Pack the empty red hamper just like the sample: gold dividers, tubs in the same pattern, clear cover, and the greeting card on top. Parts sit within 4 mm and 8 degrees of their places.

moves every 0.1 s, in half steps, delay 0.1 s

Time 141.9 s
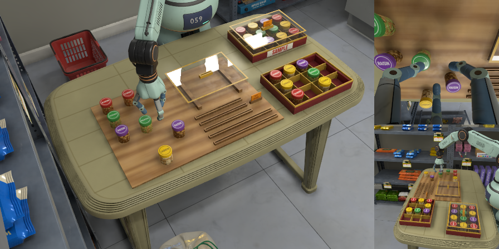C547 R458737491501600500600499496056t500464647i532518647m469518647e475633565

R467500492
R483502496
R495500497
hold
hold
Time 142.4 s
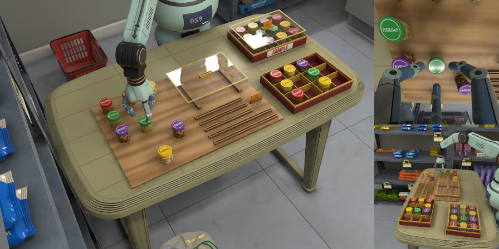C547 R450737489500600500600500496056t500464647i532518647m469518647e471638565

hold
R500518500
R500536502t500501500i499500500m501499500
R500540500t500505499i494497499m506497499
R500534500t500501500i499500500m501500500
R500520500t500506499i493496498m507496498
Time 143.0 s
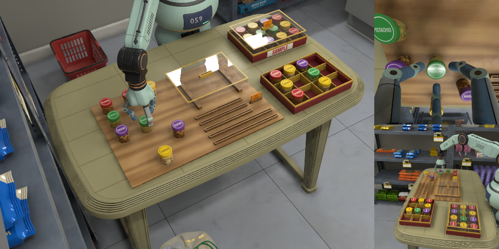C547 R450743489500600500600500496054t500465646i530518647m470517646e471642564

Rt500499500i501501500m498501500
R500500500
Rt500503501i498499501m502499501
Rt500504501m503498501
hold
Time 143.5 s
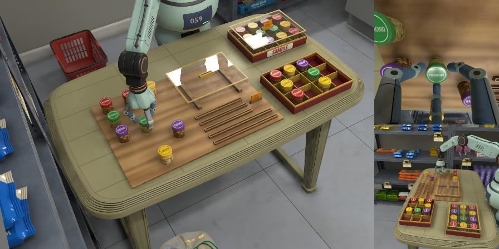C547 R450746489500600500600500496047t500469647i528516646m473516646e471643564

Rt500503500i496497500m504497500
Rt500501500i500499500m504497500
Rm502499500
Rt500509497i491495496m508495496
Rt500516494i482490492m516491492
Rt500520491i476487488m522487488
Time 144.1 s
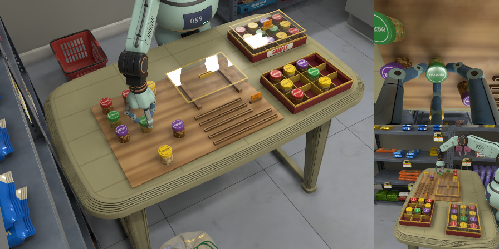C547 R450746489500600500600500496041t500471647i525515646m476514646e471643564

Rt500520492i476486489m522487489
Rt500519492i477486488
hold
hold
R500478500
R502452501
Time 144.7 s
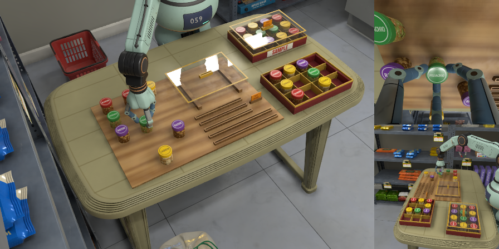C547 R450744489500600500600500496039t500473646i524515646m477514646e471642564

R518430506
R538424513
R566442522500500500500
R588468529
R599488532
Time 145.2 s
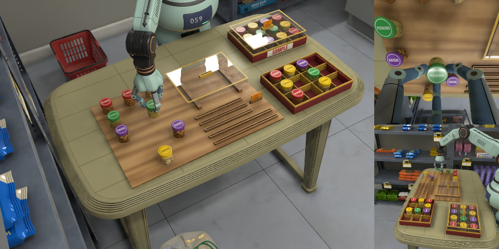C547 R463729494500600499600500496039t500473646i524515646m477514646e479624568

R599496532
R599500532
R601500532
R602500534
R599500532i477485489m523488489
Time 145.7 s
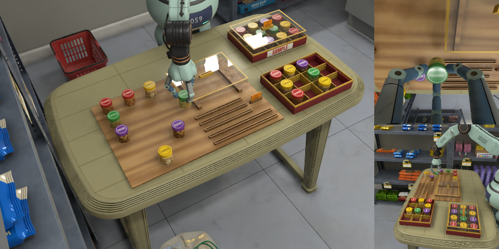C547 R491728503500600500600500496039t500473646i524515646m477514646e494614573

R599500532
R600500534
R597498533
R601500532
R599500532
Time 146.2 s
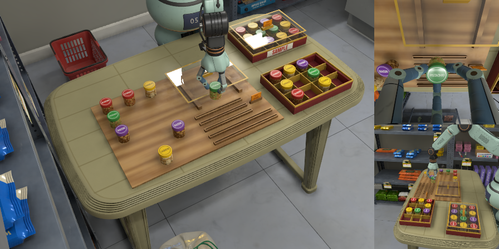C547 R519728512500600500600500496039t500473646i525514646m478514646e508609577

R599498532
R599500532
R599500532
R599500532
R601500532
